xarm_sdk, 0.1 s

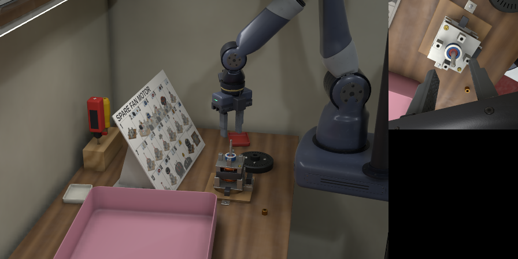R 361 111 193, 0 0 -100, -59 -81 0, 42. Base. Camera -75 1651 912, 31 -86 -41, -94 -34 0
arm.set_servo_cartesian([361.2, 111.2, 193.0, -179.9, 0.1, -36.4])
arm.set_gripper_position(324)
base.move(0.0, 0.0, 0.0)

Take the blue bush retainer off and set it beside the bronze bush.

arm.set_servo_cartesian([361.4, 111.4, 159.5, -179.7, 0.1, -36.8])
